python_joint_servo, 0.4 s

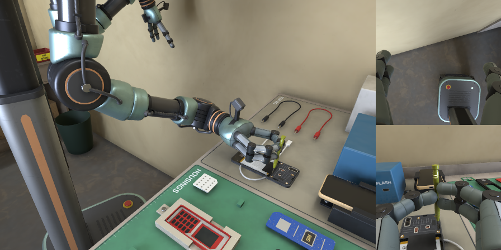R joints -19 4 86 90 80 21, 319 -493 80, 18 -98 -1, -98 -18 3, 0, tips 0 -10 130, 12 6 131, -12 6 131. L joints -4 2 129 1 -103 91, 441 242 160, 37 0 -93, 0 -100 0, 126, tips 0 75 145, 12 -74 147, -12 -74 147. Torso joints 794. Base. Camera -75 -741 398, 47 72 -51, 84 -55 0
right.servo_j([-0.326, 0.067, 1.507, 1.579, 1.398, 0.369])
right.gripper.move(0.000)
right.move_thumb(0.000, -0.010, 0.130)
right.move_index(0.012, 0.006, 0.131)
right.move_middle(-0.012, 0.006, 0.131)
left.servo_j([-0.073, 0.027, 2.257, 0.022, -1.802, 1.587])
left.gripper.move(0.126)
left.move_thumb(0.000, 0.075, 0.145)
left.move_index(0.012, -0.074, 0.147)
left.move_middle(-0.012, -0.074, 0.147)
torso.move(0.794)
base.move(0.000, 0.000, 0.000)

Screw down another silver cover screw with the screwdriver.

right.servo_j([-0.532, 0.164, 1.640, 1.486, 1.128, 0.501])
right.move_thumb(0.000, 0.006, 0.122)
right.move_index(0.012, -0.012, 0.116)
right.move_middle(-0.012, -0.013, 0.112)
left.servo_j([-0.076, 0.023, 2.262, 0.018, -1.803, 1.584])
